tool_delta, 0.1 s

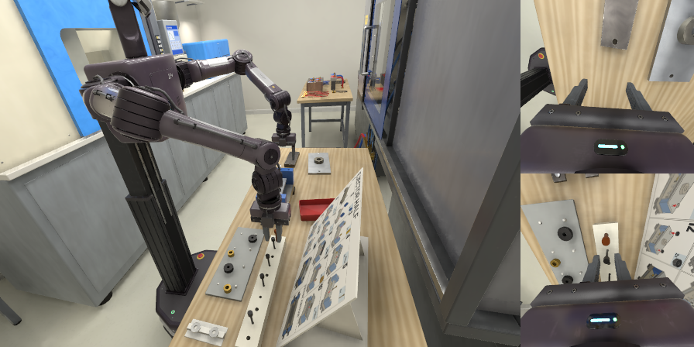R -16 542 561, 0 100 0, 96 0 -27, 26. L 68 534 1097, 0 100 0, 97 0 -24, 72. Base. Camera 624, -5 49 87, 99 10 0

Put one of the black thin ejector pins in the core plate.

R502501500 L500500500 B500500500
